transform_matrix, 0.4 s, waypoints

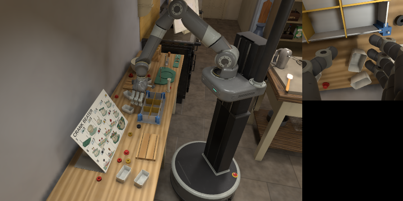R 518 -249 114, 8 3 -100, 63 77 8, 60, tips 0 -43 176, 30 40 178, 0 41 178, -30 40 178. Base. Camera 847 910 1036, -27 -75 -61, -94 33 1
matrix: -0.768 0.634 0.083 0.518 0.638 0.769 0.031 -0.249 -0.044 0.077 -0.996 0.114; gripper: 0.060; thumb: 0.000 -0.043 0.176; index: 0.030 0.040 0.178; middle: 0.000 0.041 0.178; ring: -0.030 0.040 0.178
base: 0.000 0.000 0.000

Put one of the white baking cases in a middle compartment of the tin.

matrix: -0.647 0.762 0.021 0.601 0.763 0.646 0.016 -0.286 -0.002 0.026 -1.000 0.086; gripper: 0.061
